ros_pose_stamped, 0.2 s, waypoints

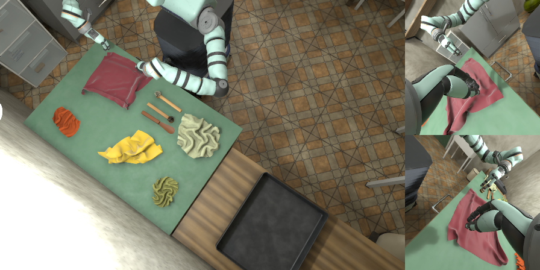R 517 -167 74, 1 6 -100, 7 100 6, 0, tips 14 40 104, 17 54 105, 4 41 105. L 511 84 73, 0 -7 -100, -4 100 -7, 4, tips 12 -38 104, 18 -48 106, 3 -61 105. Base. Camera 847 667 1245, -20 -15 -97, -57 82 -1
right_pose: {position: {x: 0.5167, y: -0.1675, z: 0.0741}, orientation: {x: 0.034, y: 0.999, z: 0.031, w: 0.003}}
right_gripper: {position: 0.0000}
right_thumb: {thumb_x: 0.0136, thumb_y: 0.0399, thumb_z: 0.1042}
right_index: {index_x: 0.0175, index_y: 0.0542, index_z: 0.1054}
right_middle: {middle_x: 0.0036, middle_y: 0.0412, middle_z: 0.1051}
left_pose: {position: {x: 0.5109, y: 0.0842, z: 0.0728}, orientation: {x: 0.019, y: -0.999, z: 0.036, w: 0.000}}
left_gripper: {position: 0.0042}
left_thumb: {thumb_x: 0.0122, thumb_y: -0.0377, thumb_z: 0.1044}
left_index: {index_x: 0.0176, index_y: -0.0481, index_z: 0.1057}
left_middle: {middle_x: 0.0034, middle_y: -0.0608, middle_z: 0.1054}
base: {forward: 0.0000, left: 0.0000, turn_left: 0.000}

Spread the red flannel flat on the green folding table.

right_pose: {position: {x: 0.5163, y: -0.1670, z: 0.0721}, orientation: {x: 0.030, y: 0.999, z: 0.031, w: 0.003}}
right_gripper: {position: 0.0018}
right_thumb: {thumb_x: 0.0126, thumb_y: 0.0304, thumb_z: 0.1042}
right_index: {index_x: 0.0175, index_y: 0.0493, index_z: 0.1054}
right_middle: {middle_x: 0.0036, middle_y: 0.0487, middle_z: 0.1056}
left_pose: {position: {x: 0.5102, y: 0.0833, z: 0.0713}, orientation: {x: 0.019, y: -0.999, z: 0.033, w: 0.000}}
left_gripper: {position: 0.0057}
left_thumb: {thumb_x: 0.0122, thumb_y: -0.0287, thumb_z: 0.1043}
left_index: {index_x: 0.0176, index_y: -0.0510, index_z: 0.1056}
left_middle: {middle_x: 0.0034, middle_y: -0.0533, middle_z: 0.1054}
